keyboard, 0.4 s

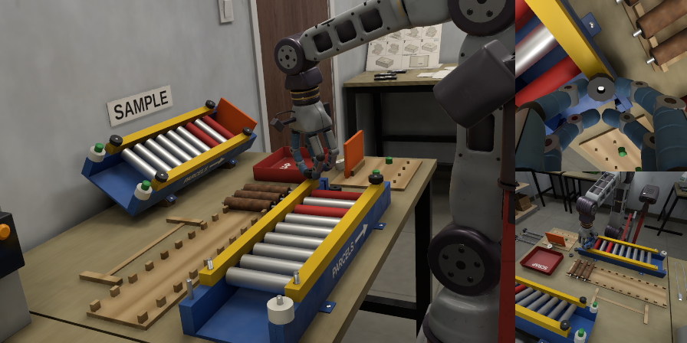R 94 343 1067, 8 100 5, -50 0 86, 23, tips 18 -19 147, 18 20 147, -18 8 143, -18 -9 142. Camera 434, -3 30 95, 99 10 0

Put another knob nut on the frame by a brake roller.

> s14 e47 x15 thumb 0 -2 1 index 0 4 2 middle 0 5 2 ring 0 -5 2
